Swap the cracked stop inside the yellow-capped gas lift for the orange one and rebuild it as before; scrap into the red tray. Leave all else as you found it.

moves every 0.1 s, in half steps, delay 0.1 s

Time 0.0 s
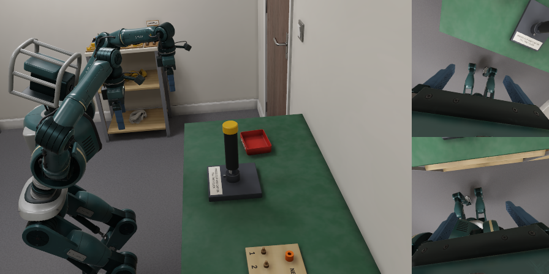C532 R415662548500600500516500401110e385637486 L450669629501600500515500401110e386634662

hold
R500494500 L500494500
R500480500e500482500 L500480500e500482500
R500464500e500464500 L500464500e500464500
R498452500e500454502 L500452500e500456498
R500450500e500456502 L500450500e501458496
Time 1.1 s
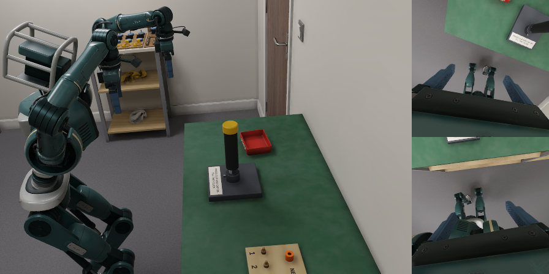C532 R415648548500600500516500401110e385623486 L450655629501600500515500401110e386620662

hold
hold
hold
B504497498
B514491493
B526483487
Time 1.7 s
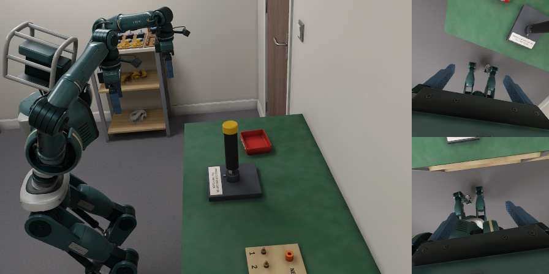C532 R415648547500600500515500401110e385623485 L451655629501600500515500401110e387619662

B536475482
B543470479
B546468477
B547468476
B543470478
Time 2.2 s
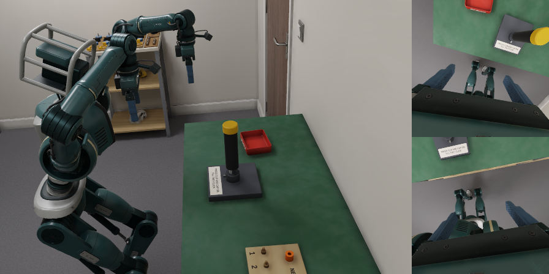C532 R434648531500600500509500400110e399623471 L474655610501600500508500400110e413619648

B536475482
B527482486
B515490492
hold
hold
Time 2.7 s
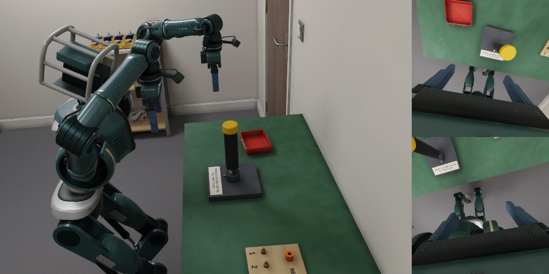C532 R450648516499600500503501400110e411623458 L495655592500600500502500400110e435619634

hold
hold
hold
hold
hold
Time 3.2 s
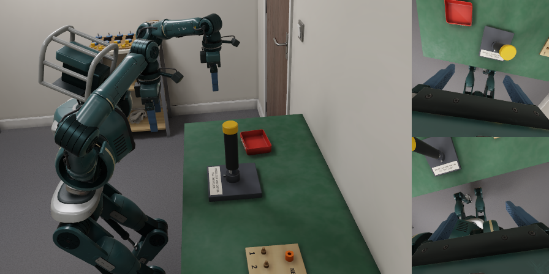C532 R449648516500600500503500400110e411623458 L494655592501600500502500400110e435619634

E507503
E530513
E560527
E584537
E588539
E569531
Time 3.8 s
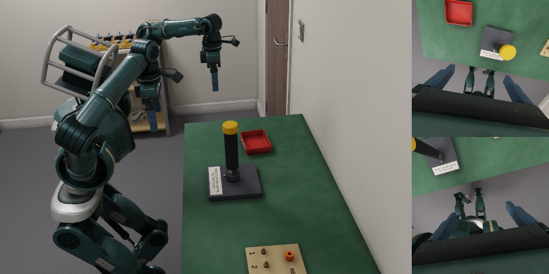C532 R449648516500600500503500400110e411623458 L495655592501600500502500400110e435619634

hold
hold
hold
hold
hold
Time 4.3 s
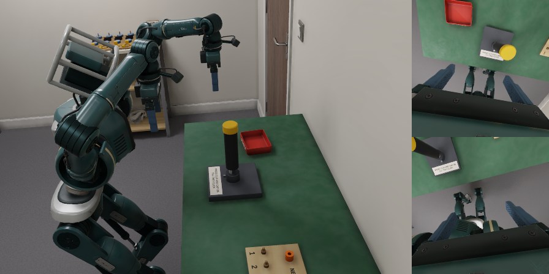C532 R449648516500600500503500400110e411623458 L495655592501600500502500400110e435619634

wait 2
R516508513500500500468 L501520504496508489466
R533518531 L504540509492516478500e482504566
R550526548 L504548513489520473500e483514582
R561532556 L504546509487520471500
R567534557 L505546507489520471500
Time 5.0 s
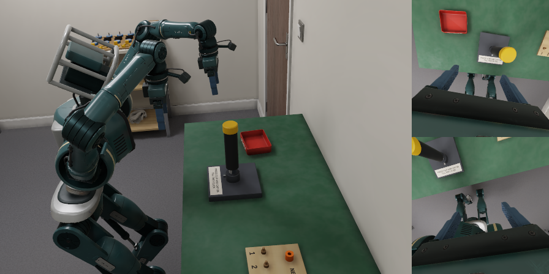C532 R456651522499600500503500400088e416621463 L495661594514599494492495400090e432621645

R568536560e550490556 L503546507489520471500
R566536561500500498500e548492560 L502546509489520471500
R567536564e551498563 L500548508487520471500e485538568
R568534562e553506565 L502546509489520473500e491550570
R570536562e553512567 L502546509489520473500
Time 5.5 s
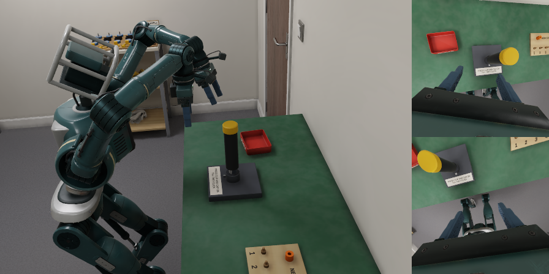C532 R473661539499600500502500400078e430620479 L496674596538590479471490405076e427627664

R568536560e550516568 L502544509489520471500
R566534559 L501544506489520471500
R566534561498500498500 L499544506489520473500
R568536562 L499546508489520473500e484562550
R568534560 L499546506489520471500e488574551
